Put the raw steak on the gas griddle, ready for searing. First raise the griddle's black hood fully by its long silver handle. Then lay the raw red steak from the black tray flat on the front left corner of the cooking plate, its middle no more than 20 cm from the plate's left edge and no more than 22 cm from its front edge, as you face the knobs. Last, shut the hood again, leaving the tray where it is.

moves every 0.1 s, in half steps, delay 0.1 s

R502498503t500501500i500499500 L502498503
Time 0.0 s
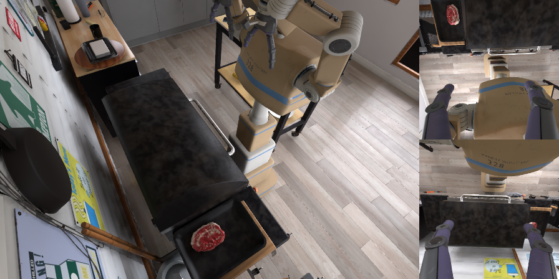C555 R518621471500600500551500414126t500426646i500574647e522590528 L550621426500600500449500586126t500575646i500426647e602588404

R507508503501504490500t500512500i500488500 L500502500509496496500
R511522502503512475500e455520500 L494508499522488490500
R512540500504522459500t500510499i500490499e425536498 L485518491536480482500
R511552495509528447500t500507499i500490499e409550499 L472526482546474475500
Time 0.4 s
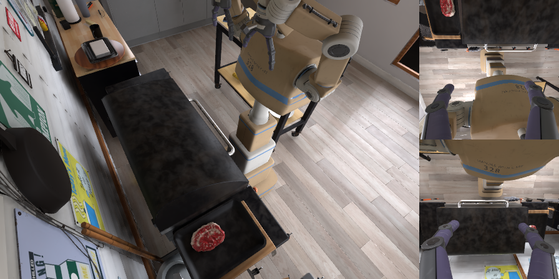C555 R520624471512599501546495411109t500437646i500562647e518591528 L549622426504599511444494583126t500575646i500426647e600589401

R510560493513532439500t500506500i500489500e410558504 L466532477551472472500
R513560494516532437500t500505500i500488500 L466532477553470471500
R518560498518532436500t500506500i500488500 L471532478553470468500
R519560500521532437500t500507500i500488500 L473534477553470468500
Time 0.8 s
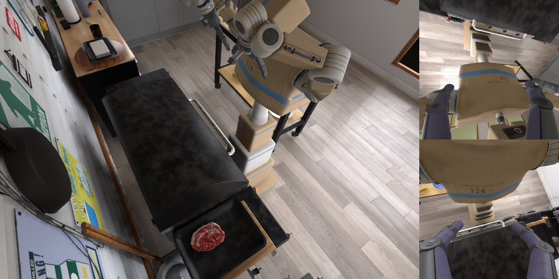C555 R522637469553585503521490403088t500445646i500549647e500602529 L541629422518586548426480564126t500575646i500426647e592600385

R514558500525530439500t500508500i500488500 L469536475552470466500
R511556502528528439500t500508500i500495500 L467534471552470466500
R509556503531526437500t500508500i500496500 L467536467552470466500
R509556503534524438500t500508500 L466538465552470466500
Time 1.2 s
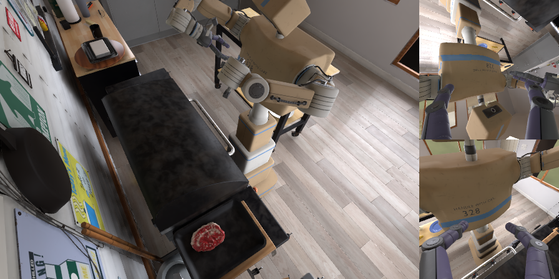C555 R526648469585552500497506400067t500455646i500538647e486618533 L534636417522555581409481537126t500575646i500426647e587619370

R508552505535520439500t500504500 L467538464551470465500
R507550507536518441500t500504500i500489499 L471538462550472463500
R507552510539516442500t500504500i500499500 L470540457552472462500
R507550510539514442500t500507499i500492498 L470540457550472463500
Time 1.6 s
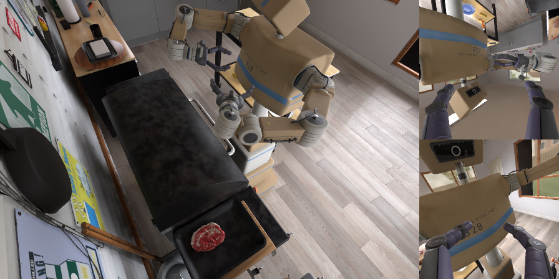C555 R527659469599511495492534407054t500461646i500532646e475643537 L527643408512516598401497513126t500575646i500426647e587641360

R502552511540512441500t500502500i500504500 L470542453550470463500
R500552512541510438500 L470544450552470462500
R500552514541508438500 L470546446553472461500
R500552514541506438500 L471546445552474459500
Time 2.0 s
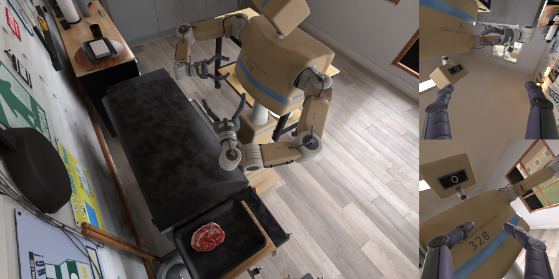C555 R527668470594471484506561421053t500465646i500534646e475670543 L519651398491479597403524496126t500575646i500426647e591664357

R498554516539504439500 L472546442551474460500
R496556517538502437500 L473548439552474462500
R496558519537500436500 L472550435554474463500
R494558520537498436500 L474550431555476464500
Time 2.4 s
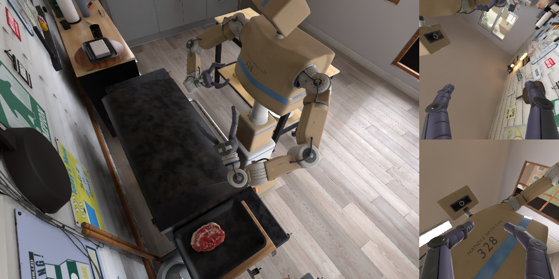C555 R525679473573439469535572441054t500464646i500535646e485695553 L512661384464452580415553493126t500575646i500426647e597684360

R494560520536496434500 L476550425555476464500
R494562523533496433500 L476550423557476463500
R493562526529496434500 L478550421557478466500
R491566527529496431500 L480552418559478466500
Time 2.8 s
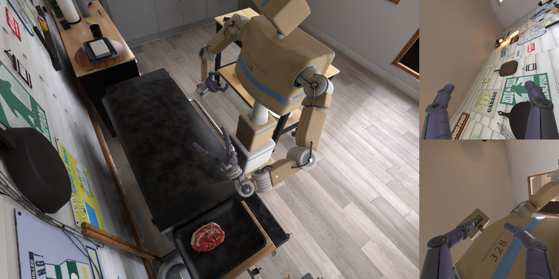C555 R522692476540422452569560459054t500464646i500535646e504713563 L506672366438439549433574506126t500575646i500426647e603699367

R492566529527496430500 L483550418558478468500
R492568531521496429500 L485550417558478468500
R491572534519496426500 L486554416560478468500
R491574537515498428500 L489554417560478471500
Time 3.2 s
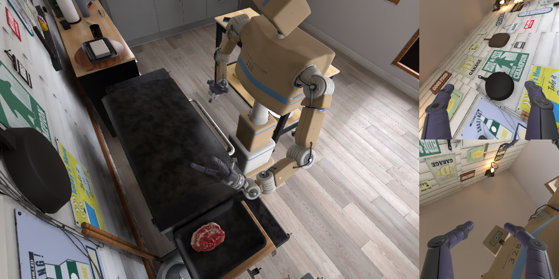C555 R519707482501421438592525470054t500464646i500535646e528721573 L502684347418444513449581530126t500575646i500426647e607709375

R492576539513498428500 L491556420560478471500
R492578543510498427500 L491556423560478471500
R492580546504500426500 L493560426561478470500
R493580548501502428500 L495560434560480471500
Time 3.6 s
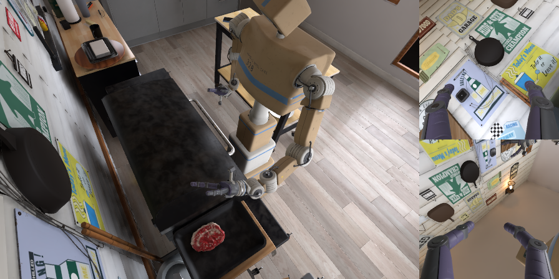C555 R516724490465436431593478472054t500464646i500535646e551721578 L500698329409464479459571557126t500575646i500426647e608714381

R495586551497504426500 L499564436563478472500
R494586554494506425500 L501566442561478473500
R494588556490508426500 L503570453560480471500e484492494
R494588556487510428500 L507572462560480471500e484486489
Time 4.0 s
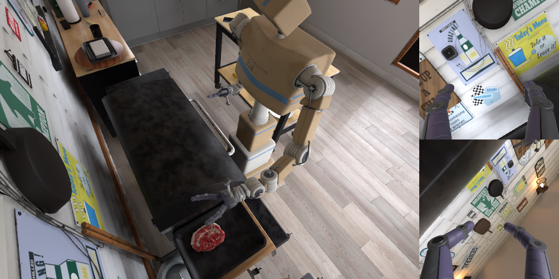C555 R513743501435462434568432471054t500464646i500535646e569717579 L500714315410498457461548578126t500575646i500426647e606715383

R492592558485514429500 L514576470561478470500
R489594557481516429500 L518580476560476468500
R487588549479518435500 L519572485555478471500
R482582542479518442500 L522566493550480475500
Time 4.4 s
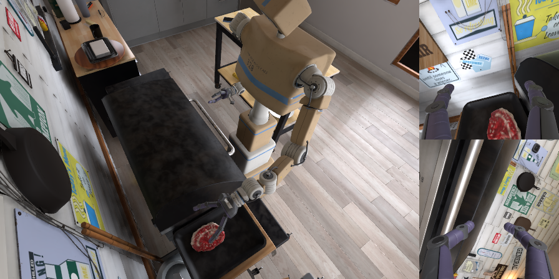C555 R511763513417493444523405478054t500464646i500535646e580713576 L503732308421537451455520587126t500575646i500426647e602712381

R481566534483516456500 L520552501541486478500
R480554525486514464500 L517542508533488481500
R485538517491510475500 L514526510522492486500
R490524511495506484500 L508514509513494491500
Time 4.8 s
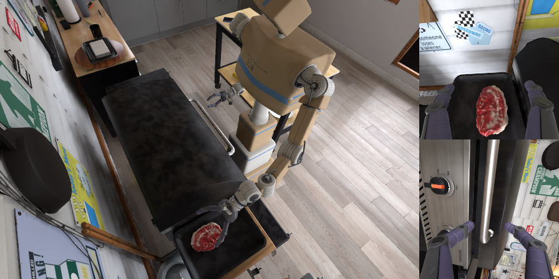C555 R507778519413513453491401489054t500464646i500535646e582714573 L507744308433560457448503585126t500575646i500426647e596709379

R495510508496504491500 L504506507508496495500
R498502504 L502500503
hold
hold
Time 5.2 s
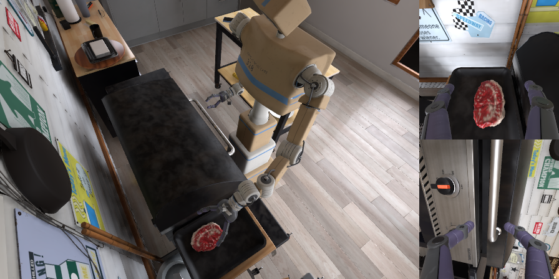C555 R505780520412517455485401492054t500464646i500535646e582714572 L508746309436564459446500584126t500575646i500426647e594708378

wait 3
R502496503 L500492504
L502492506
hold
hold
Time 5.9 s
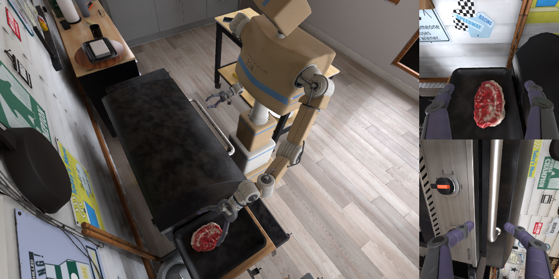C555 R506780520412517455485402491054t500464646i500535646e582714572 L508745309436564459446500584126t500575646i500426647e594708378

L501496502
R498498501t500505500i500496500
R476500489i500495500
R448502474t500505500
R431504466t500505500i500495500
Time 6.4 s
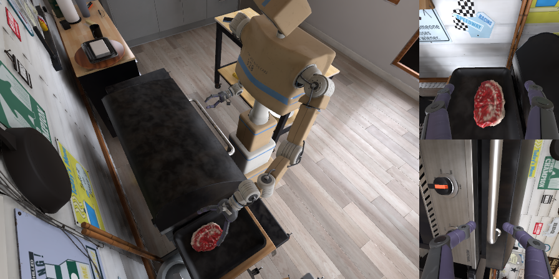C555 R502780518412517455485401491047t500468646i500532646e581715572 L508745309436564459446500584126t500575646i500426647e594708378

R431504466t500509500i500491500
R440502470t500512500i500489500
R456500476t500512500i500489500
R478488488499498503500t500505500i500489500
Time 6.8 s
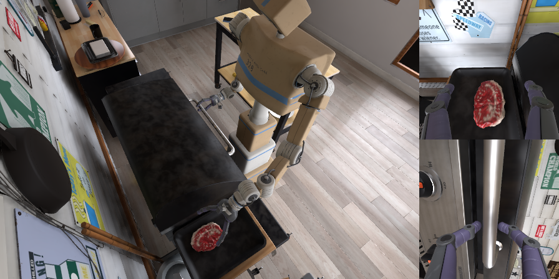C555 R489781511412517455485401492026t500480646i500522646e573720568 L508745309436564459446500584126t500575646i500426647e594708378

R493472497496498505500t500504500i500495500
R498454501494498509500i500496500
R498442501493498512500t500505498i500496498
R494422499491498515500t500515495i500489496
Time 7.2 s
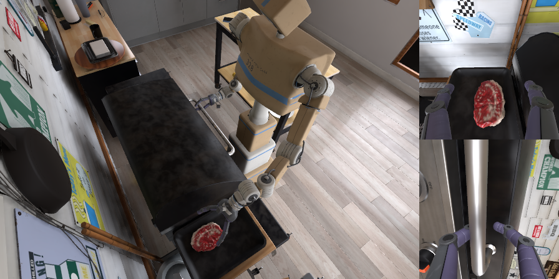C555 R487776510412513453489401494025t500473649i500515646e572721569 L508745309436564459446500584126t500575646i500426647e595708378

R492402495489498516500t500531491i500483492
R488388493490496518500t500539486i500477487
R487382491490496518500t500537486i500481489
R486382490490498518500t500528489i500491496
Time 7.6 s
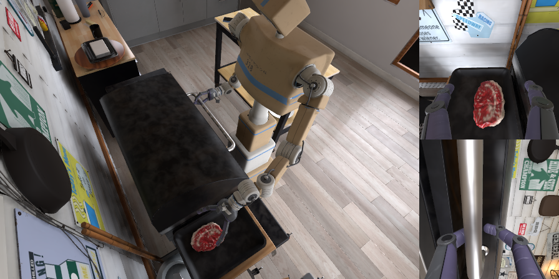C555 R484758509413498451502400501000t500482645i500494636e574718573 L508745309436565459446500584126t500575646i500426647e595708379

R486382490490500518500t500520493i500500502
R484380489490500518500t500513496i500508505
R482382488491498515500t500506499i500516507
R475382483491498513500t500503501i500518508
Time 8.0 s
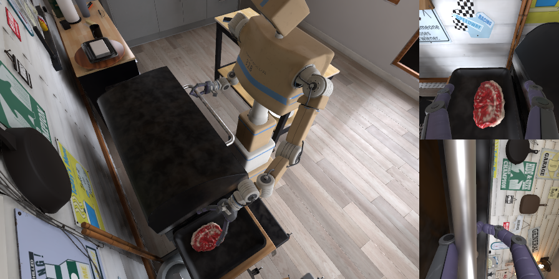C555 R480736506415481452517402509000t500483645i500498639e573717577 L508745309436564459446500584126t500575646i500426647e595709379

R467384478491500513500t500498501i500506506
R459388477493500512500i500501503
R453390471495500510500t500502499i500497501
R446392468495500508500t500502499i500495500
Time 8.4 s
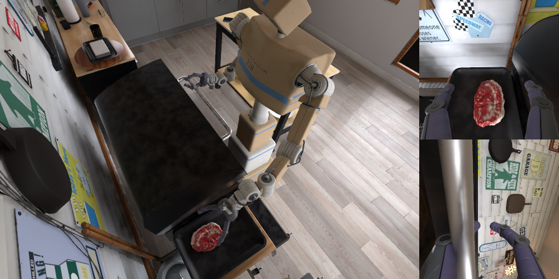C555 R474715503417470453526405515017t500475647i500509647e569718577 L508745310436564459446500584126t500575646i500426647e595708378

R443394468495500508500t500508498i500493497
R442398466t500516496i500484491
R442400466499500503500t500523492i500476484
R438400464t500521492i500478485
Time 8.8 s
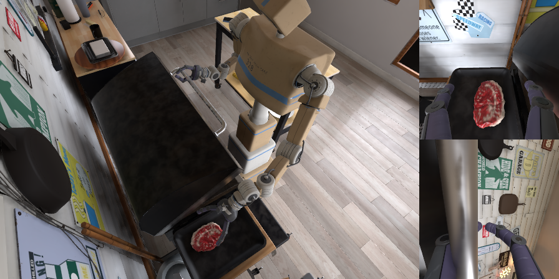C555 R463695496419464454531407518000t500482644i500497641e559723572 L508745309436564459446500584126t500575646i500426647e594708378

R435408461t500514494i500487491
R433410460t500507498i500496498
R430412457502498496500t500500501i500505502
R427418457503498493500t500495502i500511505
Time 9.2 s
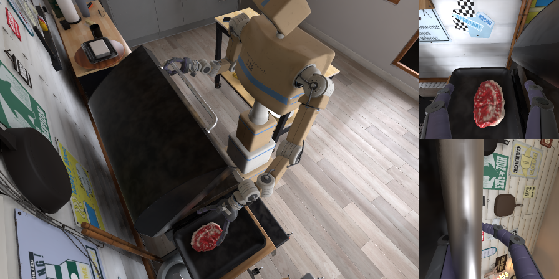C555 R450678489419463454533407519000t500484644i500495640e542727561 L508745309436564459446500584126t500575646i500426647e595708378

R424420456505500492500
R423428454507502488500t500505498i500497498
R420430454507500488500t500516494i500482489
R416436452507500486500t500519492i500476485
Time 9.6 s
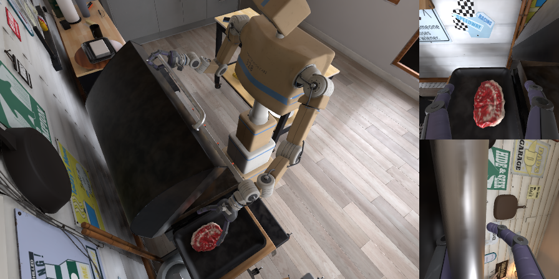C555 R434664480418466454529406517001t500483644i500500642e522725548 L508745309436564459446500584126t500575646i500426647e595708379

R414440451509502485500t500512495i500485491
R415444450507502486500t500506498i500493497
R416448452507500486500t500499500i500502502
R418454451509500487500t500494502i500509505
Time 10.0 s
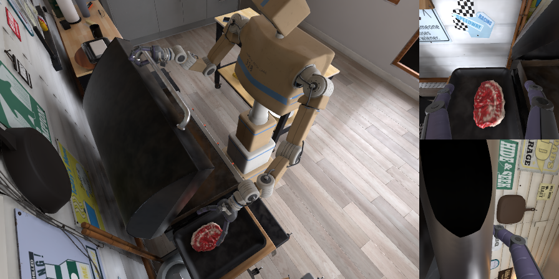C555 R416653469416473453523404513000t500485643i500497641e504715535 L508745309436564459446500584126t500575646i500426647e595709379

R416460452505500490500i500508504
R420468454505500490500t500499500i500502500
R420474454t500511496i500486492
R424480456505500492500t500519492i500475484
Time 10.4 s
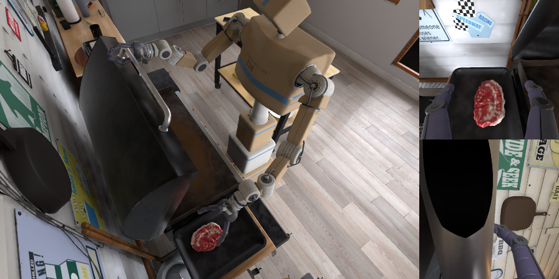C555 R399645459414480453517402510004t500481644i500502643e492700524 L508745309436564459446500584126t500575646i500426647e595708379

R427486461505500492500t500517493
R440490470504500495500t500509496i500488493
R452492474504498495500t500503499i500497499
R465492482504498495500t500495503i500510506
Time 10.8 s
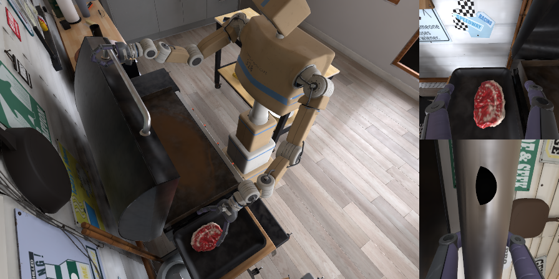C555 R385643450414486452512401507000t500486643i500497641e485684516 L508746309436565459446500584126t500575646i500426647e595708379

R474492489504500495500t500496502
R477492491502500496500t500498502
R480494491502500496500t500498501i500514502
R484496494502500496500t500487500i500525500
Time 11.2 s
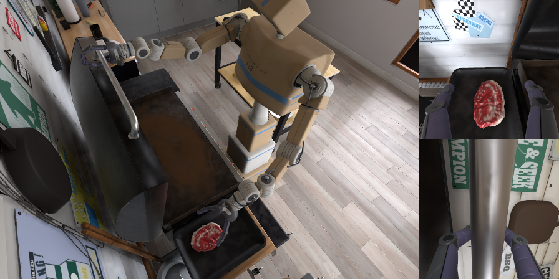C555 R378642447414489451509401505008t500482646i500506646e483672512 L508745309436564459446500584126t500575646i500426647e595709379

R488496496
R496496500501500497500
Rt500498500
Ri500502500
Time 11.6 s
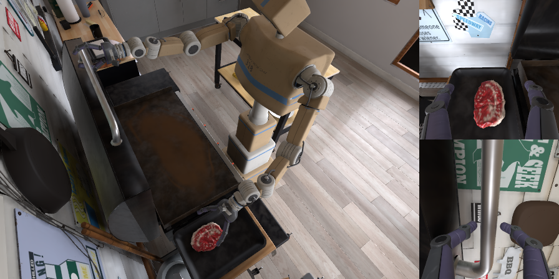C555 R375641445413492451507400504043t500470646i500529646e483662510 L508745309436564459446500584126t500575646i500426647e595709379

hold
Rt500501500i500499500
hold
R513498509t500500501i500500501
R524498515t500499500i500501500
R538498526502498499500
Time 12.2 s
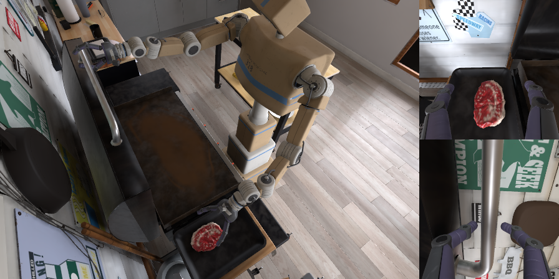C555 R376642445413492451507400504043t500470646i500530647e483663510 L508745309436564459446500584126t500575646i500426647e595709379

R554498536501498497500
R570500545501500497500
R579508549502500496500
R580518551502500496500
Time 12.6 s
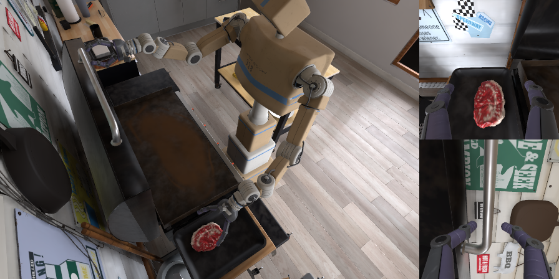C555 R388642452413495450505400502044t500470646i500530646e484680516 L508745309436564459446500584126t500575646i500426647e595709379

R571526544502500496500
R560530537
R543528527501500497500
R525522517
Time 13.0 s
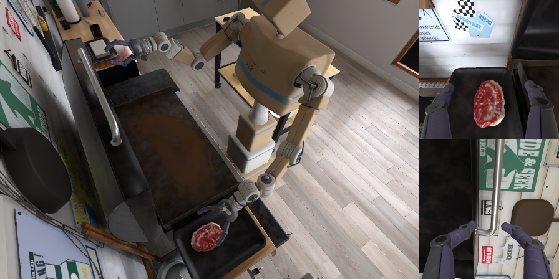C555 R402648460413498450502400501044t500470646i500530646e489695522 L508745309436564459446500584126t500575646i500426647e595709379

R511510510
hold
hold
hold
R502504503e497502502 L502502503e493504500
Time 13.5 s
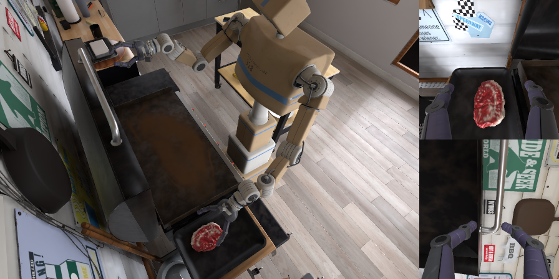C555 R404651462413498450501400501044t500470646i500530646e491699524 L508745309436564459446500584126t500575646i500426647e595709379

R502516503e497516499 L502516503e485520507
R502532503e500532496 L502532503e482538512
R502544503e503544493 L500542504e481546515
R502554503e505550497 L502550503e483546514
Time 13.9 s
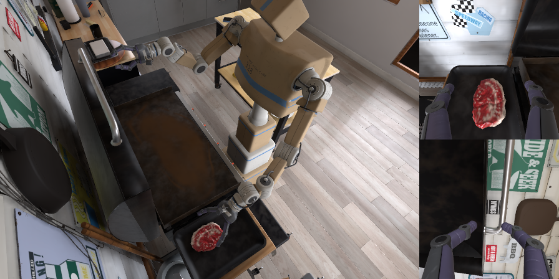C555 R404656462413498450501400501044t500470646i500530646e491703524 L508751309436564459446500584126t500575646i500426647e594713380

R502546503e504544495 L502546503e485542510
R502540503e501540494 L502540503e487540506
R502536503e498538494 L502534503e487538506
R502536503e498538494 L501534502e487538506
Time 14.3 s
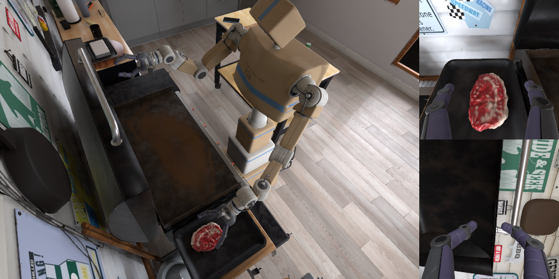C555 R404666462413498450502400501044t500470646i500530646e492713524 L508761309436564459446500584126t500575646i500426647e591723383

R502538503e500540496 L501538502e487540506
R501538502e500540496 L502538503e487540506
R501538502e500540496 L502538503e487540506
R502536503e498538494 L502534503e485540507
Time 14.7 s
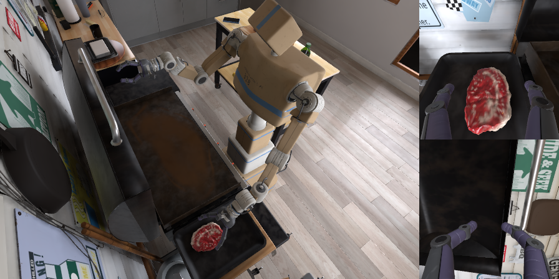C555 R403675461413498450501400501044t500470646i500530646e492722523 L508770309436564459446500584126t500575646i500426647e589733385

R502530503e497536492 L502528503e484540508
R502516503e495522492 L502514503e482528509
Le486508504
hold
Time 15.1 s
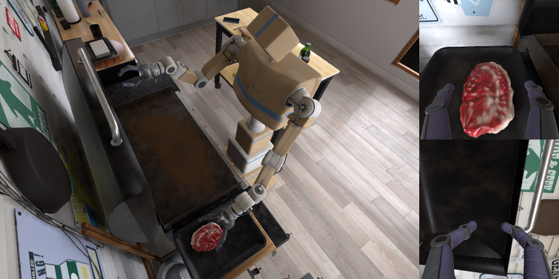C555 R403680462413498450502400501044t500470646i500530646e492729522 L508775309435564459446500584126t500575646i500426647e587741387

hold
hold
hold
L500500500500502500500
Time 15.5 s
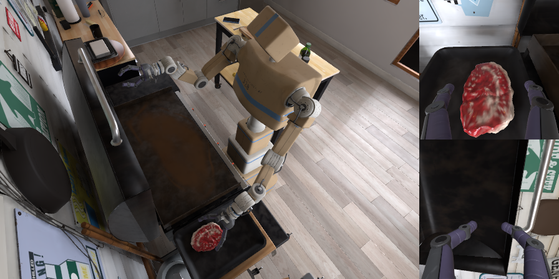C555 R404680462413498450502400501044t500470646i500530646e492729522 L508775309436564459446500584126t500575646i500426647e586741388

L501504497500504500500
L500506496500506500500
L500506496500506500500
L501504497500506500500
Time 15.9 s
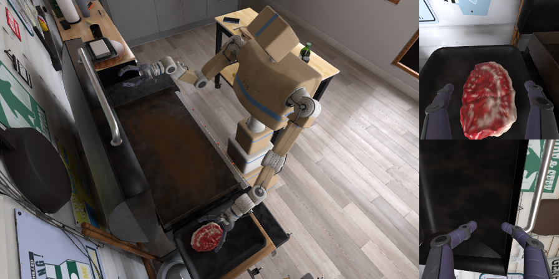C555 R404680462413498450501400501044t500470646i500530646e492729522 L507777308434565461449500586126t500575646i500426647e586740386

L502506499
L501506502
L502508503
L504508502t500498501i500502501
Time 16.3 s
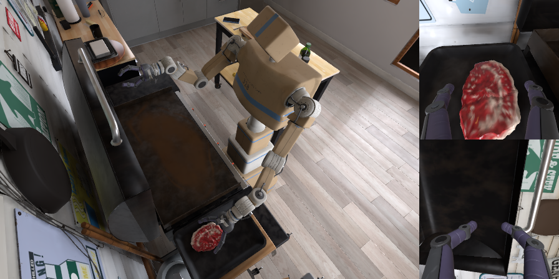C555 R404680462413498450502400501044t500470646i500530646e492729522 L507779307434565462451500587126t500575646i500426647e586738384

L504508500t500494502i500509503
L505506497t500498501i500502501
L505506497t500495502i500509503
L506506498t500490503i500516504
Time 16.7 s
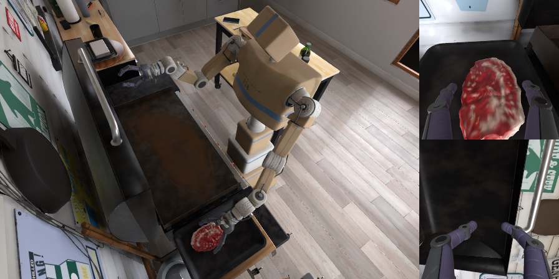C555 R404680462413498450501400501044t500470646i500530646e492729522 L508781307434565462451500587124t500571648i500430648e586738383

L506504498t500487503i500520504
L506506498i500515502
L507508496t500506497i500488496
L507510496t500499499i500496498
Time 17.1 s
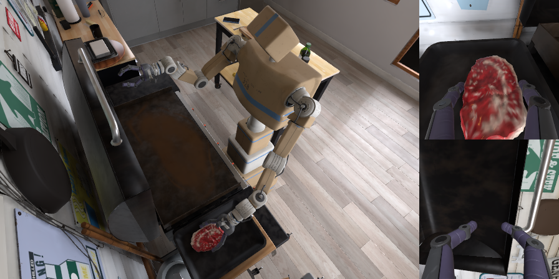C555 R404680462413498450502400501044t500470646i500530646e492729522 L508783306433564462451500587102t500565649i500446652e587738382

L507510496t500504497i500486495
L507508496
L505506497t500502499
L504502500t500499500
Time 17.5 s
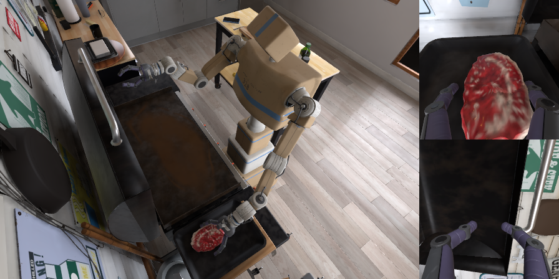C555 R403681462413498450501400501044t500470646i500530646e492729522 L509785304433565463451500587124t500573645i500433647e587736381

Lt500497501
Lt500495501
L502496503500500500500t500495502
Lt500495502
Lt500495502
Lt500495502
Lt500494502
Lt500497501i500505500
L503496501t500499500
Li500505500
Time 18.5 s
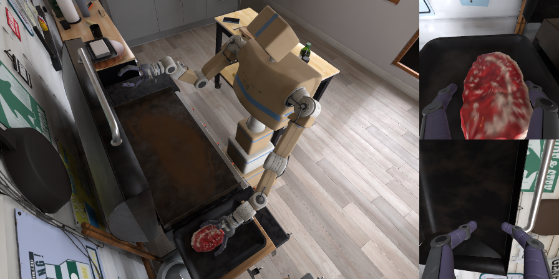C555 R403681462413498450501400501044t500470646i500530646e492729522 L509785304433565463451499587121t500571646i500434647e587736381

Li500505500
Lt500498501i500505500
Li500505500
Li500505500
Li500505500
Li500505500
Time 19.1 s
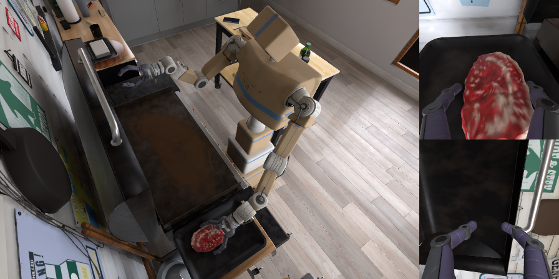C555 R404680462413498450501400501044t500470646i500530646e492729522 L509785304434565463451499587115t500573645i500442647e587736380

Li500505500
Li500505500
Li500505500
Li500505500
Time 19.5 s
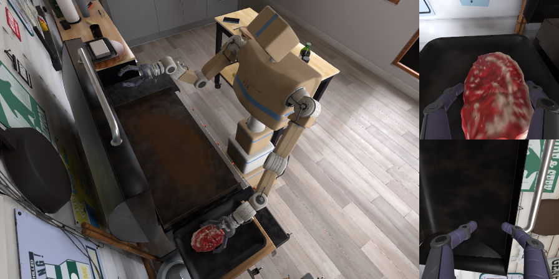C555 R404681462413498450501400501044t500470646i500530646e492729522 L509785304433565463451499587109t500573645i500448647e587736380

Li500505500
Li500505500
Li500505500
Li500505500
Li500505500
Li500505500
Lt500490501i500503500
Lt500484503i500511500
Lt500479503i500520498
Lt500479503i500524498
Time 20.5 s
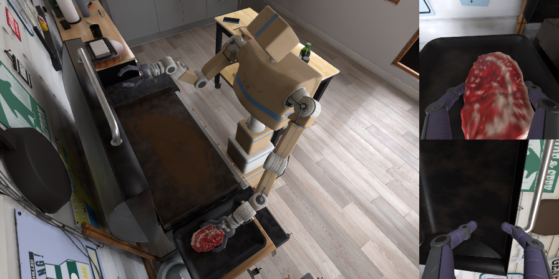C555 R404681462413498450501400501044t500470646i500530646e492729522 L509785304433565463451499587099t500569645i500453646e587736380

Lt500480502i500523497
Lt500481501i500522497
Lt500480501i500522496
Lt500480500i500523496
